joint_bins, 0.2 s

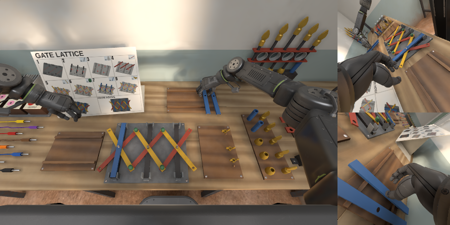R joints 72 33 -89 52 122 -57 -90, 622 -182 52, 17 1 -98, 0 100 1, 28, tips 13 19 105, 20 59 106, 6 59 105, -8 34 55, -18 33 50. L joints 98 81 -112 98 127 -69 -85, 414 362 150, 0 1 -100, 0 100 1, 20, tips 13 -23 104, 20 -56 105, 6 -56 105, -8 -34 56, -18 -33 50. Torso joints 738. Base. Head 0 55. Camera 126 1 598, 57 0 -82, 0 -100 0

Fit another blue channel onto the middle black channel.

127 126 130 122 129 126 124 87 128 128 128 128 128 128 128 128 128 128 128 128 128 128 128 128 128 128 128 128 128 128 65 128 128 128 128 128 128 128 128 128 128 128 128 128 128 128 128 128 128 128 128 128
